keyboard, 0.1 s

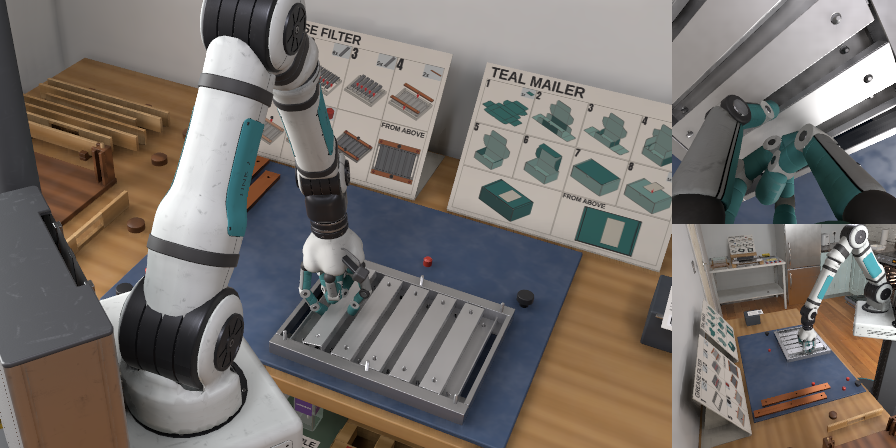R 46 993 1123, 15 99 -7, -88 16 44, 35, tips 0 -21 148, -20 7 92, 16 23 148, -15 23 148, 14 4 119. Base. Camera 1833, 2 59 81, 100 -4 0

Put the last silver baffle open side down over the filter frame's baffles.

> x15
